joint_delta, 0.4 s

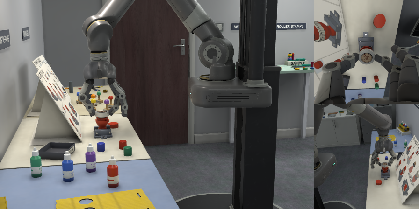R joints 22 32 57 115 -51 60 -150, 488 193 91, -2 0 -100, -99 -11 2, 41, tips 0 -33 175, 30 78 179, 0 31 177, -30 78 179. Torso joints 581. Camera 297 1642 399, 0 -98 -20, -100 0 -1

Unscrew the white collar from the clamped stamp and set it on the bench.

R513484515495514519480485t500531488i500500500m500453478r500500500
